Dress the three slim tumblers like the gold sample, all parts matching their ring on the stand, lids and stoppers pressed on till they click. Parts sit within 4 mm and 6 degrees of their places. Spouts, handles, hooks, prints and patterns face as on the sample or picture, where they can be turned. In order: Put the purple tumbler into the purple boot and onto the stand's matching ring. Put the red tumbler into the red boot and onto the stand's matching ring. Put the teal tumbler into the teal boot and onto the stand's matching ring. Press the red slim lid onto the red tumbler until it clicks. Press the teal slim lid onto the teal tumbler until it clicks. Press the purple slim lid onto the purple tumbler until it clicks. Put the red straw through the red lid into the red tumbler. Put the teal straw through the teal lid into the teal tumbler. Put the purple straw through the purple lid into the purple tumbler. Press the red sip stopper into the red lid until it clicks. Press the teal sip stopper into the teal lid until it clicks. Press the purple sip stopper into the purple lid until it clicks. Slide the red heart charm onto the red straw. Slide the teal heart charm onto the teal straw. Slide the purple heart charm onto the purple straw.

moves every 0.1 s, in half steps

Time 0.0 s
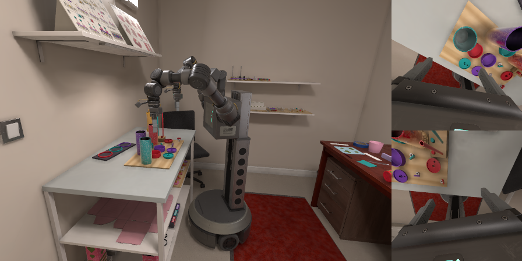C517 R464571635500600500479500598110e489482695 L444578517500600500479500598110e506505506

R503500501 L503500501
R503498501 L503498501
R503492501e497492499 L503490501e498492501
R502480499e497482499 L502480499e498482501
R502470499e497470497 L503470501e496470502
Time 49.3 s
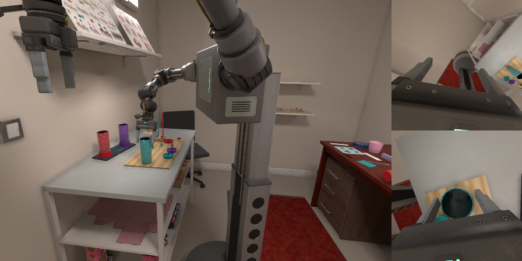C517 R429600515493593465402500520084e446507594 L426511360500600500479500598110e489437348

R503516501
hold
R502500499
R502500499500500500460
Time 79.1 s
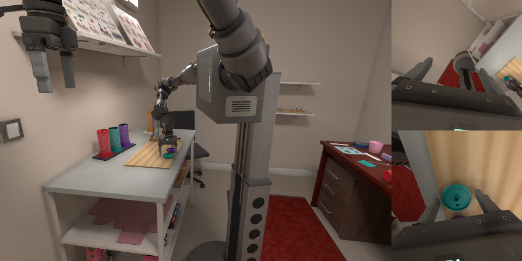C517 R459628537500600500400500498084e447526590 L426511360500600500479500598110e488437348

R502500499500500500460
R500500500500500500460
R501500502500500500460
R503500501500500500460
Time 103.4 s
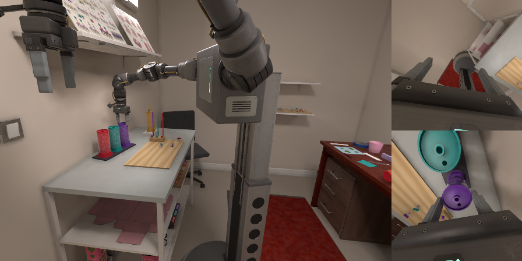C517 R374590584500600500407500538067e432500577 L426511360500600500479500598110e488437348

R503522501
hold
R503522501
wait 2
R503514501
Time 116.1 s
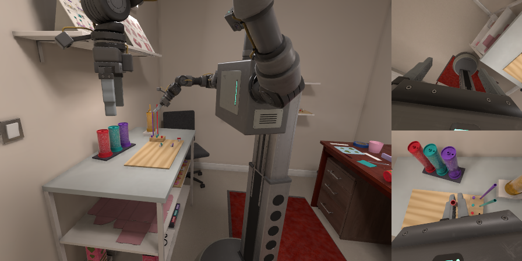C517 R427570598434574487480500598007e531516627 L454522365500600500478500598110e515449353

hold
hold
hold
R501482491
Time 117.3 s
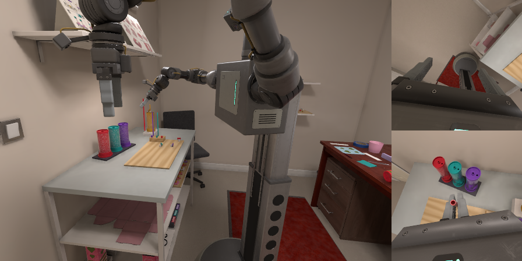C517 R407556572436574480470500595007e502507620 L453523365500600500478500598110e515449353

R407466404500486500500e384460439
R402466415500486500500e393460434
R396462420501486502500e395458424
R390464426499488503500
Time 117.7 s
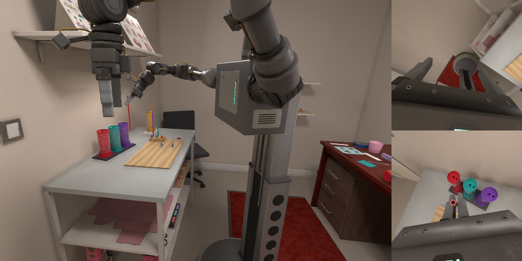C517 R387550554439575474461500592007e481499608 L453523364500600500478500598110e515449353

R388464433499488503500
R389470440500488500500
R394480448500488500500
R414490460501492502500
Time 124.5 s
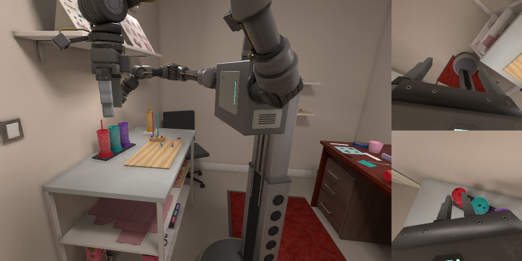C517 R370556544437574478467500594024e466500594 L453523364500600500478500598110e515449353

R616504561500514500500
R616512567500514500500
R610516578500514500500
R600520586499516498500
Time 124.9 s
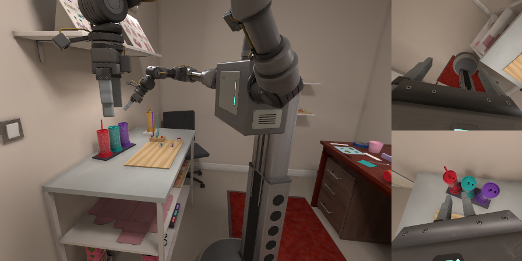C517 R392558557434574484476500597024e483504610 L453523364500600500478500598110e515449353

R590522597499516498500
R580522606499518498500
R573522615500518500500
R565520621500520500500
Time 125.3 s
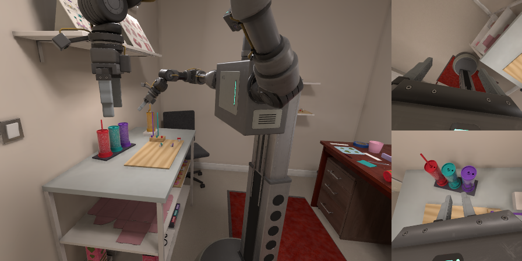C517 R408562577433574492488500599024e503508621 L453523364500600500478500598110e515449353

R557518624500520500500
R550518627500520500500
R543518625502518499500e575520515 Le498500501
R535518617502518499500
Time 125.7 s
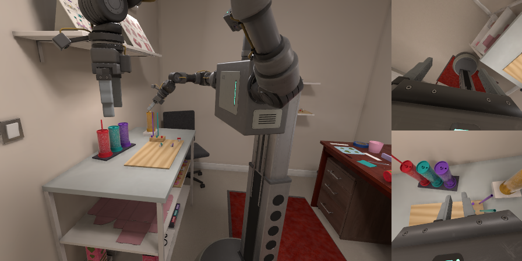C517 R417566602433574501501500600024e521512626 L453523364500600500478500598110e515449353

R528514599500516500500
R523512582500514500500
R516506556
R511504537500506500500
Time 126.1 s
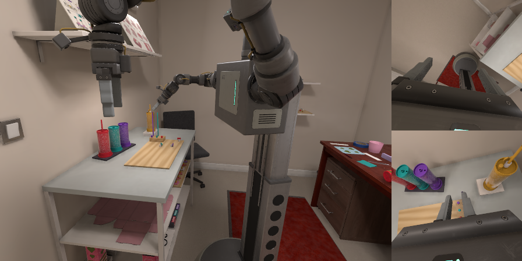C517 R422568618433574506510500600024e529514627 L453523365500600500478500598110e515449353

R505502517
R503500507
hold
hold
hold
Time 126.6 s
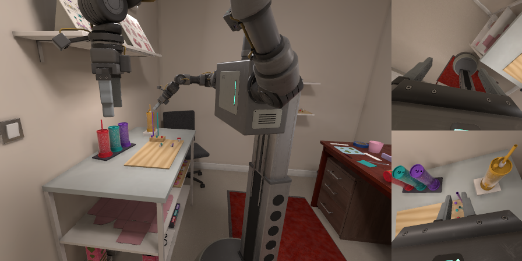C517 R422568621434574507511500599024e530514627 L453523364500600500478500598110e515449353

R502526499
R504554500
R505582502
R505592502
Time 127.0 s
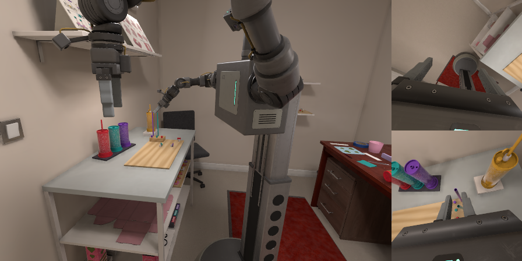C517 R422577621434574508512500599024e530514627 L453523364500600500478500598110e515449353

R505578502e486508497
R504552500
R502522499
hold
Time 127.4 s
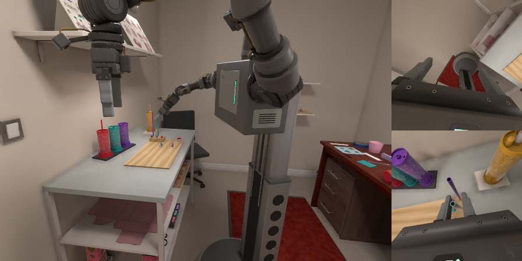C517 R423589621434574508511500599024e527515627 L453523365500600500478500598110e515449353

hold
R503500501500500500497
hold
hold
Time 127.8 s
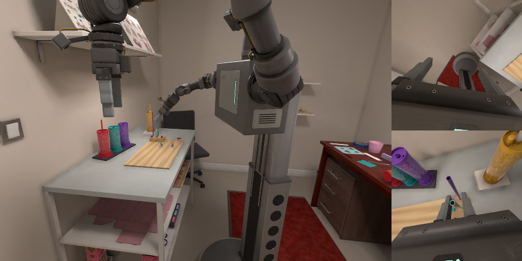C517 R423589621434574508511500599024e527515627 L453523364500600500478500598110e515449353

hold
R502498499500500500497
hold
R502498499501500502497
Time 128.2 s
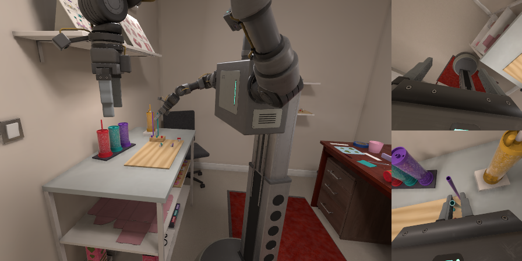C517 R423589621434574508511500599018e527515627 L453523364500600500478500598110e515449353

R502500499
R503500501500500500497
hold
R502500499500500500497
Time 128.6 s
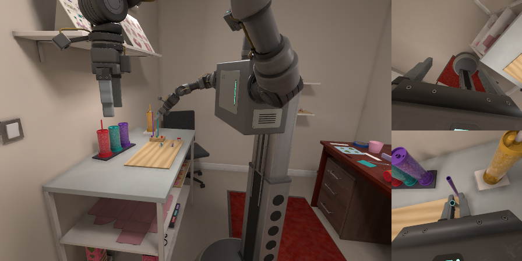C517 R423589621433574508511500599012e527515627 L453523365500600500478500598110e515449353

hold
R502500499500500500497
hold
hold
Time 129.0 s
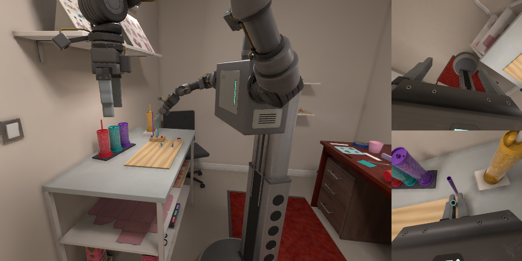C517 R423589621433574508511500599007e527515627 L453523364500600500478500598110e515449353

hold
R503474501500498500500
R502442499
R498402496500496500500
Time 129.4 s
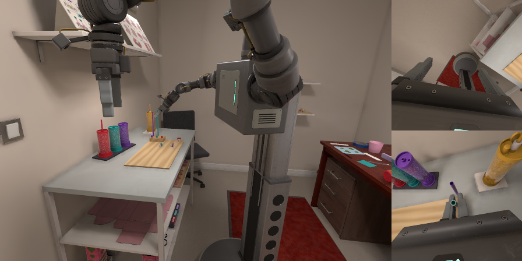C517 R423582621433574507510500599007e529515627 L453523365500600500478500598110e515449353

R494382492500492500500
R483382481500488500500
R473398470500486500500
R456418455500482500500
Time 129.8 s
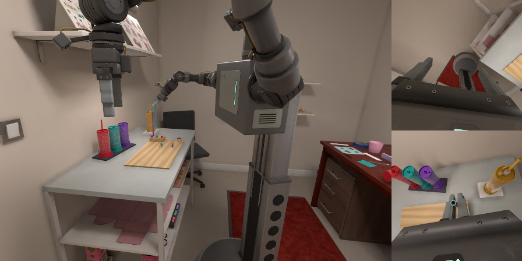C517 R419560617433574502502500600007e527513627 L453523364500600500478500598110e515449353

R442432442500480500500
R428446426500478500500
R420458416500476500500
R413468410500476500500
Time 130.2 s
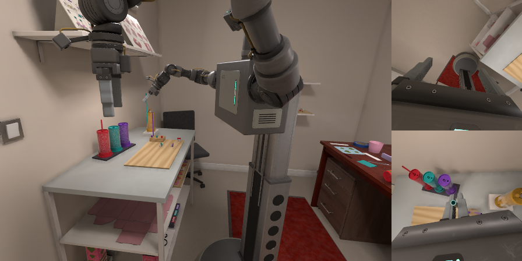C517 R404550602434574491487500599007e512508624 L453523365500600500478500598110e515449353

R409472405500476500500
R404472403500476500500
R407474404500476500500e396470446
R407476404501476502500e396464437
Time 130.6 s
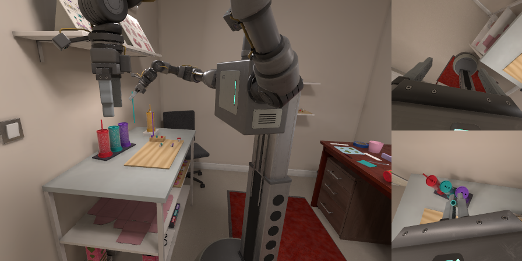C517 R386546584436575480471500596007e491503615 L453523365500600500478500598110e515449353

R407476404501476502500
R412482406501476502500
R418490410498478501500
R432500429498482501500
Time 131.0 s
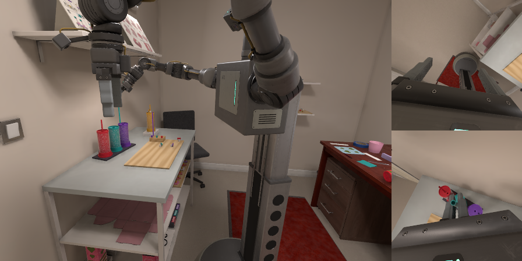C517 R368543565440574470456500590007e472498600 L453523364500600500478500598110e515449353

R450508447500486500500
R470510469501492502500
R483512481501496502500
hold
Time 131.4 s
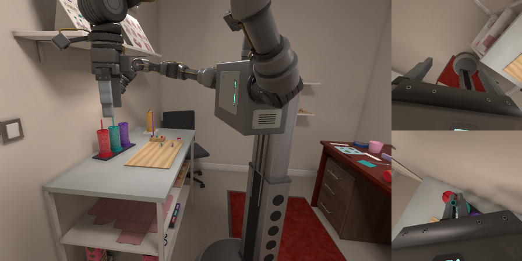C517 R362545559442574467451500587007e464498592 L453523364500600500478500598110e515449353

hold
hold
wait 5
R502502499
hold
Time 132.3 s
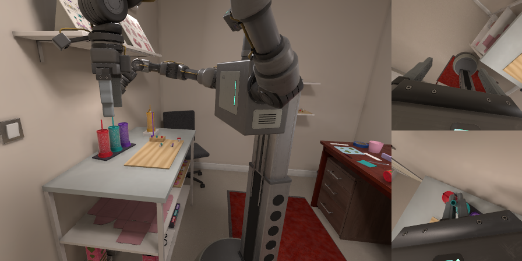C517 R362545559441574467451500587007e464498592 L453523364500600500478500598110e515449353

R504504498
R504506500
R504506500
R503506501
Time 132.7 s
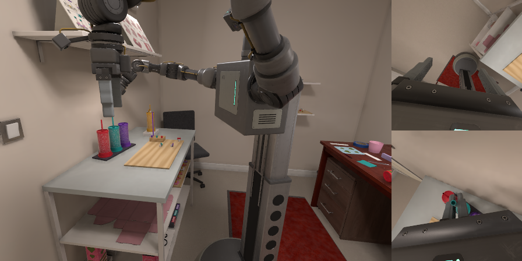C517 R362546559441574467451500587007e464499592 L453523364500600500478500598110e515449353

R503506501
R503508501
R502508499
R502508499
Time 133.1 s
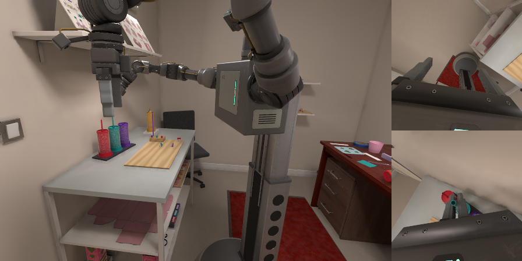C517 R362548559441574467451500587007e464499592 L453523364500600500478500598110e515449353

hold
hold
hold
R502526499
R502554499
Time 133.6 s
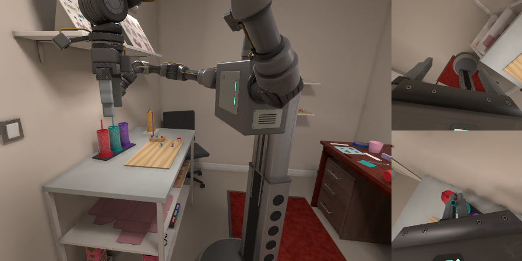C517 R362549559441574468451499587007e464500592 L453523364500600500478500598110e515449353

R500588500
R501608502e498548501
R501622502
R501620502
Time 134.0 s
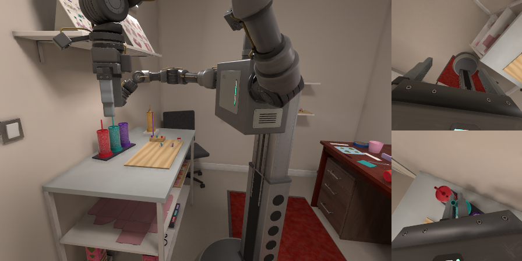C517 R362567559441574468451499587007e464508592 L453523364500600500478500598110e515448353

R500606500
R500584500
R502560499
R502540499
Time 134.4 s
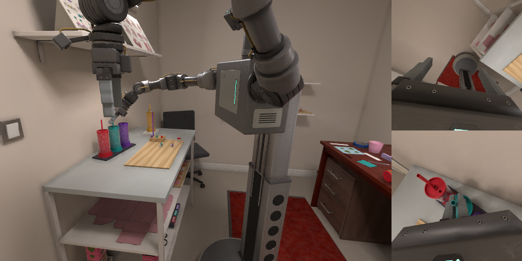C517 R362583559441574468451500587007e463517591 L453523364500600500478500598110e515448353

R502522499
hold
hold
R502504499500498500517
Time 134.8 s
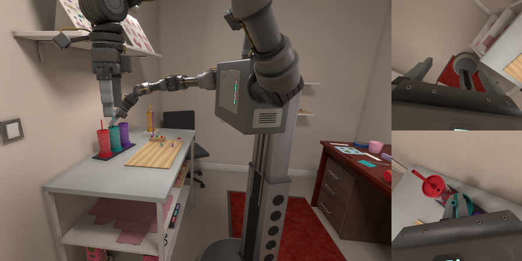C517 R362585559441574467451500587007e463518591 L453523364500600500478500598110e515448353

hold
hold
hold
hold
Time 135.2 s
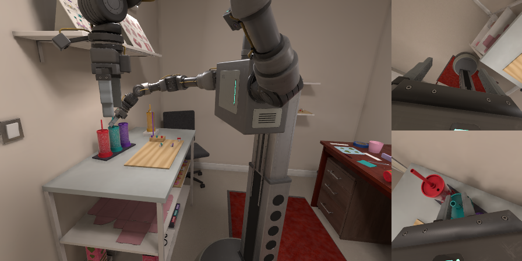C517 R361586559442574467450500587024e463518591 L453523364500600500478500598110e515448353

hold
hold
hold
hold
R501476502500502500500
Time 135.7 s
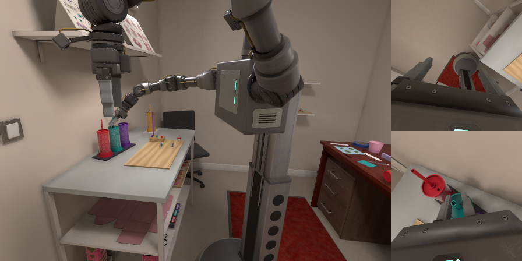C517 R361586559442574467450500587024e463518591 L453523364500600500478500598110e515448353

R503448501
R505410502500504500500
R510392503500504500500e506444515
R517388510500506500500e515440522
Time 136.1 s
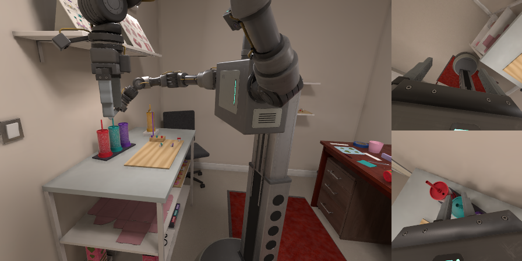C517 R362571559441574468453500588024e465511593 L453523365500600500478500598110e515448353

R530410520500508500500
R548438532500508500500
R565466543500508500500
R581486555500510500500
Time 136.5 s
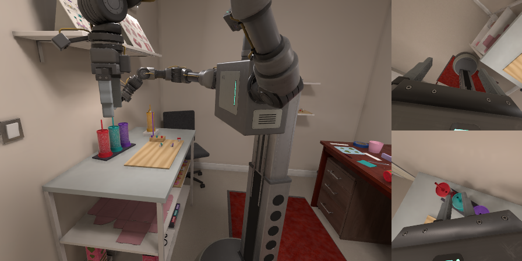C517 R370557565439574472457499590024e473505602 L453523364500600500478500598110e515449353

R592496566500510500500
R594506576500510500500
R594516582499510498500
R587524590499510498500
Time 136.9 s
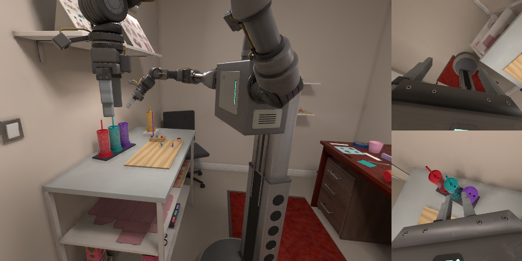C517 R388558579437574476464499593024e490507615 L453523365500600500478500598110e515449353

R581526597498510501500
R572526602498512501500
R568526608500512500500
R561522607500512500500
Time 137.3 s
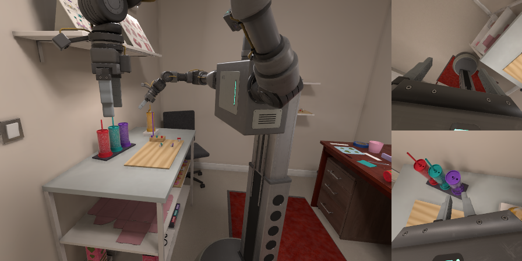C517 R402563599435574481472500596024e508509623 L453523365500600500478500598110e515449353

R554522601500512500500
R544518586500510500500
R533516569500508500500
R522510549500506500500
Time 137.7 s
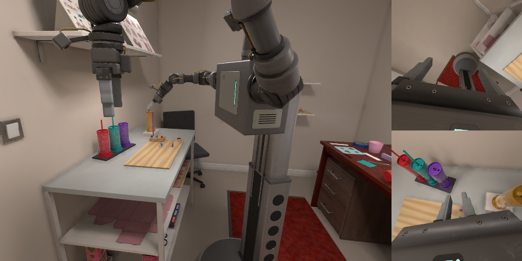C517 R411567616434574485478500598024e519510625 L453523365500600500478500598110e515449353

R515506531
R508502514502502499500
hold
hold
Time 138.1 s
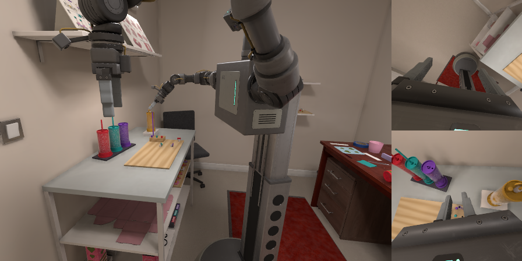C517 R413568620434574487480500598024e521510626 L453523364500600500478500598110e515449353

R502500499
hold
hold
R503524501e495508498
R503552501e490512497
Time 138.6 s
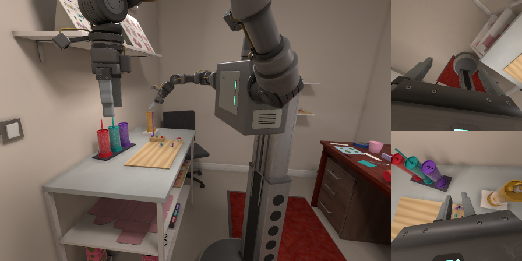C517 R412569620434574487480500598024e521510626 L453523364500600500478500598110e515449353

R504584498
R502592499
R504580500
R504552500
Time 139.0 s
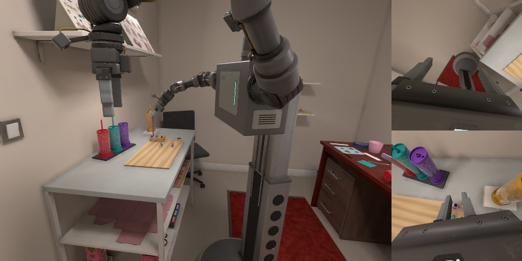C517 R412586620435574487480500598024e518512625 L453523365500600500478500598110e515449353

R504524500
hold
hold
R502498499500500500497
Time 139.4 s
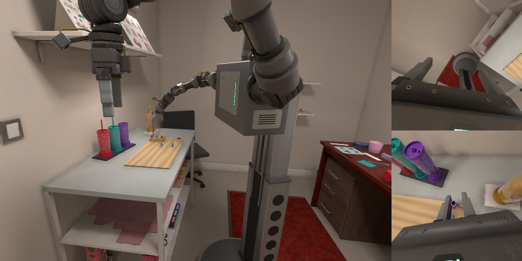C517 R413589620434574487480500598024e517512625 L453523364500600500478500598110e515449353

hold
hold
R502500499500500500497
hold
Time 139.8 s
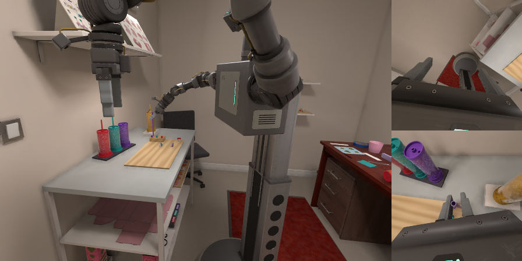C517 R413589620434574487480500598019e517512625 L453523365500600500478500598110e515449353

R503500501500500500497
hold
R503500501500500500497
hold
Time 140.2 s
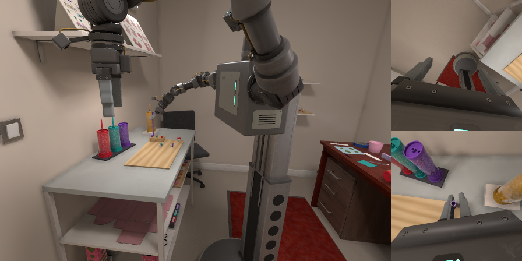C517 R413589620435574487480500598013e517512625 L453523364500600500478500598110e515449353

R502498499500500500497
hold
R502498499498500501497
hold
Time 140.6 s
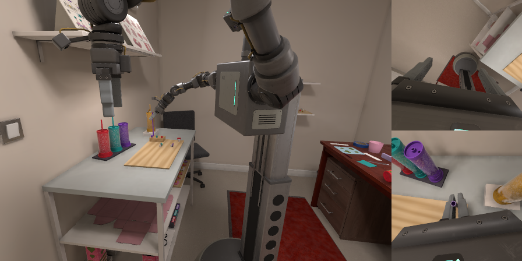C517 R413589620435574487480500598007e517512625 L453523364500600500478500598110e515449353

hold
hold
hold
R502478499
R502452499
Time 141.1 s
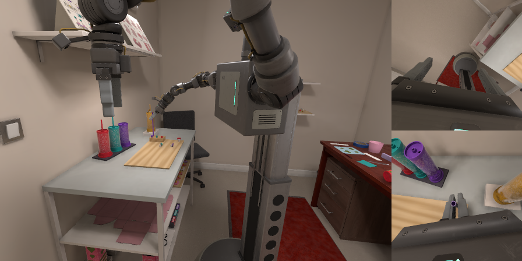C517 R413588620435574486480500598007e517512625 L453523365500600500478500598110e515449353

R497416497501500502500
R492396490
R482394483
R475408476
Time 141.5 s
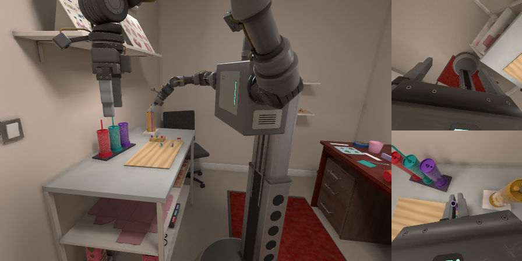C517 R411570619434574487480500598007e519510626 L453523365500600500478500598110e515449353

R460422465
R448428457
R437436446
R432442439e416482470
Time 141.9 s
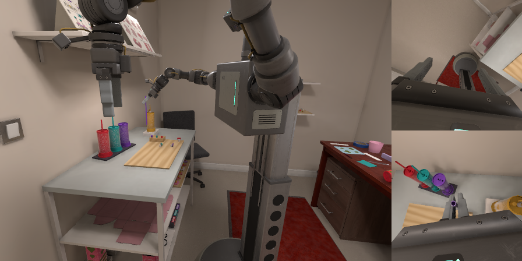C517 R401555611434574487480500598007e509509623 L453523365500600500478500598110e515449353

R424446432e409474464 Le497498499
R419448429
R417452428
R418458428
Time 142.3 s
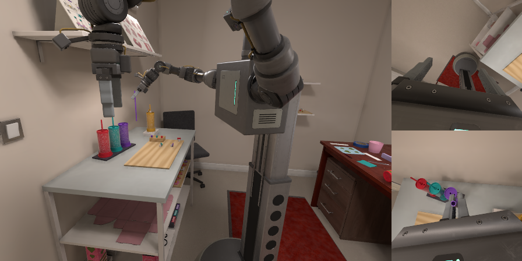C517 R386545598434574487480500598007e492504615 L453523364500600500478500598110e515449353

R425472433
R436490444
R449502456
R463510468
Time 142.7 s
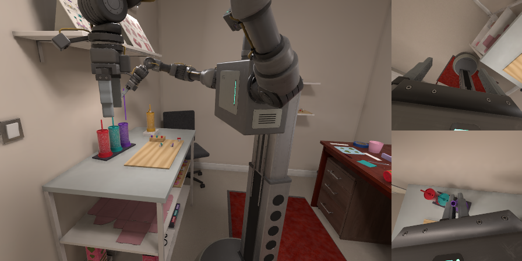C517 R372542586434574487480500598007e477501605 L453523364500600500478500598110e515449353

R480514482
R493516492
R501512497
hold
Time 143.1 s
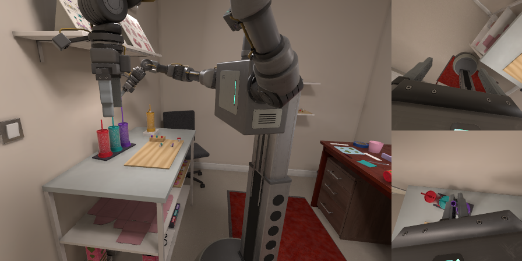C517 R369545583434574487480500598007e475502603 L453523364500600500478500598110e515449353

hold
R503498501
hold
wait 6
R503498503
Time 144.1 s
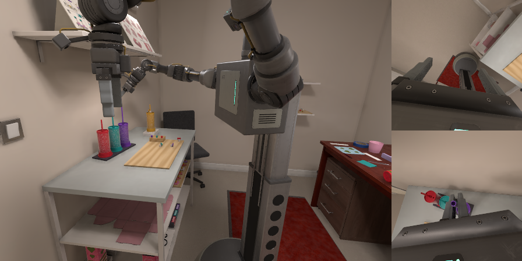C517 R369545583434574487480500598007e475502603 L453523364500600500478500598110e515449353

hold
hold
hold
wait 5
R504502498
